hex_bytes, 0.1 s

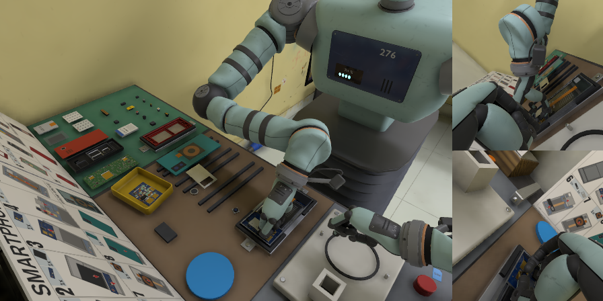R 99 522 359, -4 100 -3, -69 -5 -72, 1, tips 15 30 90, 16 49 91, 6 37 56. L 206 456 310, -34 90 29, 75 44 -49, 0, tips 18 -37 67, 15 -40 105, 5 -37 62. Base. Camera 537, 0 64 77, 100 -1 0

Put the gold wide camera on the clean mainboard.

8008027DA800800800F9F800800800800800800800800800800800800800800800FFF800800800800800800800800800800800800
